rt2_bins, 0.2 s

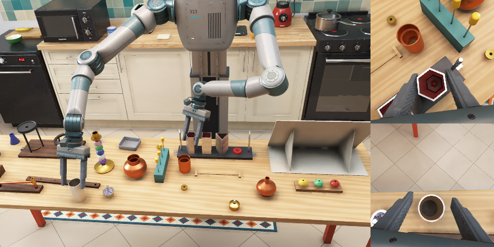R 790 -531 103, 45 -7 -89, -16 -99 0, 80. L 458 -69 88, 38 -22 -90, -50 -87 0, 58. Base. Camera 1674 101 1049, -81 -13 -57, -11 99 -6

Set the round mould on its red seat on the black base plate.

0 128 128 115 128 128 128 96 128 128 142 128 128 128 140 128 128 128
